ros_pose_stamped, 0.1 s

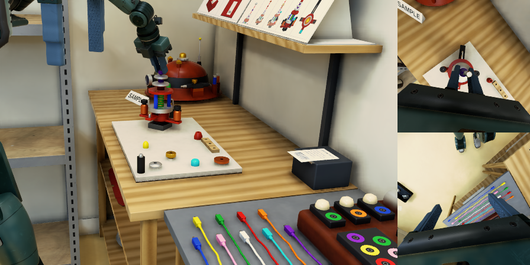R 381 -168 1176, 0 0 -100, 0 100 0, 110. L 249 713 981, 17 47 -87, 94 -35 0, 19. Base. Camera 659 -739 1273, -18 93 -32, 98 20 4
right_pose: {position: {x: 0.3813, y: -0.1683, z: 1.1762}, orientation: {x: 0.000, y: -1.000, z: 0.000, w: 0.000}}
right_gripper: {position: 0.1100}
left_pose: {position: {x: 0.2487, y: 0.7129, z: 0.9808}, orientation: {x: -0.795, y: -0.549, z: -0.211, w: 0.149}}
left_gripper: {position: 0.0189}
base: {forward: 0.0000, left: 0.0000, turn_left: 0.000}

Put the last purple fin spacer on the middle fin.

right_pose: {position: {x: 0.3810, y: -0.1688, z: 1.1761}, orientation: {x: 0.000, y: -1.000, z: 0.000, w: 0.000}}
left_pose: {position: {x: 0.2483, y: 0.7121, z: 0.9766}, orientation: {x: -0.794, y: -0.549, z: -0.211, w: 0.149}}
left_gripper: {position: 0.0113}
base: {forward: -0.0001, left: 0.0000, turn_left: 0.000}
